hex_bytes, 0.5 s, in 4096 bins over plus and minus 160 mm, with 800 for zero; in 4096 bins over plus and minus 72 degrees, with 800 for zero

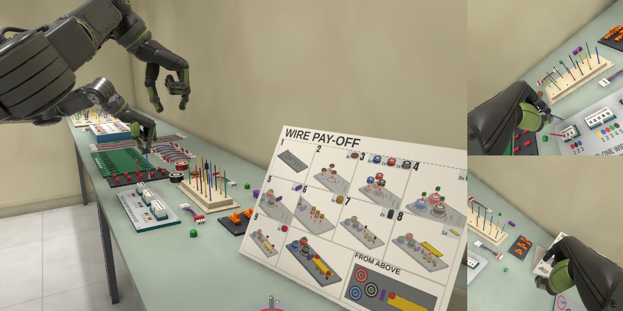R -137 96 845, 1 100 1, 90 -1 43, 20, tips 15 22 124, 15 71 125, 7 44 74, -10 40 66, -21 40 59. L -284 272 1210, 5 100 1, -90 5 -43, 0, tips 15 -36 125, 17 -50 125, 6 -44 71, -10 -40 63, -21 -39 57. Base. Camera 424, -1 24 97, 100 5 0

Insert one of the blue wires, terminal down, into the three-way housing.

800807803800800800CB08008008008008008008008008008008008008008008007FD931866800800800FFF800800800800800800800800800800800800800800800800800800
